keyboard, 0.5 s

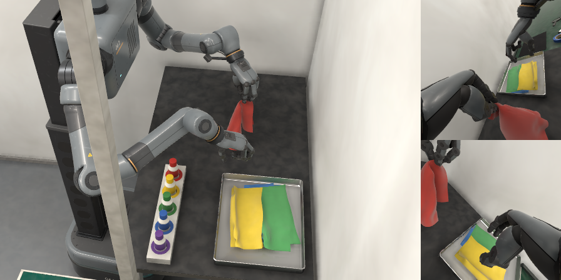R 108 1276 1100, 8 100 1, 99 -8 12, 50, tips 17 14 124, 27 80 125, 6 80 125, -13 40 66. L 150 1228 1327, 12 98 -17, -59 21 78, 0, tips 15 -36 122, 24 -49 124, 6 -51 122, -14 -43 56. Base. Camera 1492, 2 74 68, 100 -2 0

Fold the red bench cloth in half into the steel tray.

R> a1 f1 w1 L> d26 f45 s1 i1 e2 j1
